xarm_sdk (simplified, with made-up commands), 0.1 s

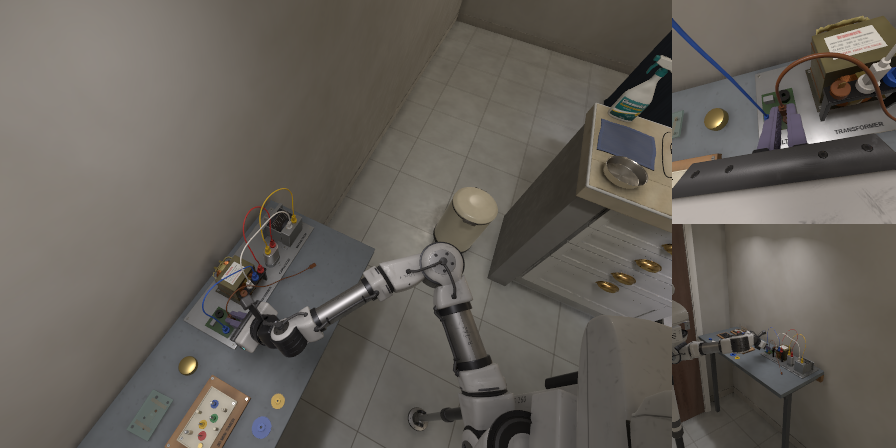R 866 -61 65, 79 -7 -61, -9 -100 -1, 10. Base. Camera 575 115 960, 15 -53 -84, -92 -38 7
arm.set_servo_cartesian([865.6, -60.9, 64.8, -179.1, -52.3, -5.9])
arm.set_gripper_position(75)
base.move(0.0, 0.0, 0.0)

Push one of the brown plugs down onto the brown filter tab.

arm.set_gripper_position(1)
